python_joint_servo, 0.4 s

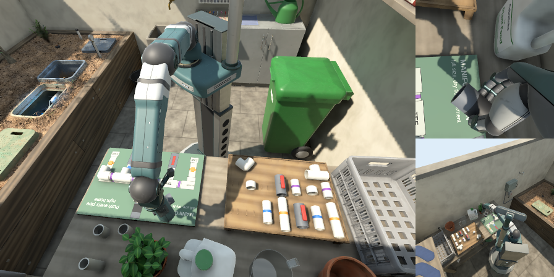R joints -42 70 56 54 -42, 516 400 1030, -6 -60 -80, 8 80 -60, 35, tips 15 22 124, 24 72 125, 7 72 125. Torso joints 877. Base. Camera 537 697 1732, -39 -47 -79, -75 67 -2
arm.servo_j([-0.738, 1.222, 0.973, 0.945, -0.734])
arm.gripper.move(0.035)
arm.move_thumb(0.015, 0.022, 0.124)
arm.move_index(0.024, 0.072, 0.125)
arm.move_middle(0.007, 0.072, 0.125)
torso.move(0.877)
base.move(0.000, 0.000, 0.000)

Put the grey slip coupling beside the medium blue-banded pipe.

arm.servo_j([-0.610, 1.240, 0.961, 0.939, -1.507])
arm.gripper.move(0.020)
arm.move_thumb(0.016, 0.036, 0.121)
arm.move_index(0.023, 0.065, 0.123)
arm.move_middle(0.006, 0.064, 0.123)
